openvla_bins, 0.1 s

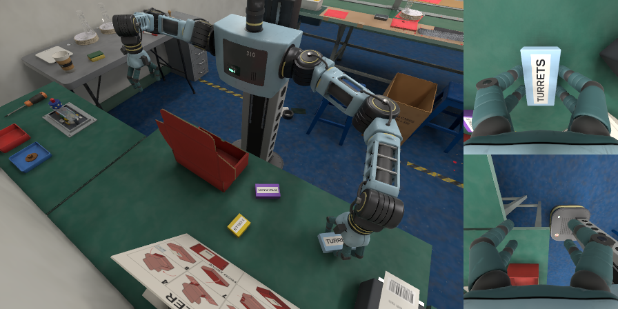R -367 -312 918, 1 62 78, 56 -65 51, 81, tips 19 -48 131, 19 49 131, -19 48 131, -19 -48 131. L 313 251 624, 1 63 78, 10 78 -62, 44, tips 19 30 131, 19 -30 131, -19 -30 131, -19 31 131. Base. Camera 1489, -1 -63 -78

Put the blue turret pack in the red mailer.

128 128 128 128 128 128 185 128 128 128 128 128 128 128 128 128 128 128 128 127 118 117 128 128 128 67 128 128 128 128 128 128 128 128 128 128 128 128 128 128 128
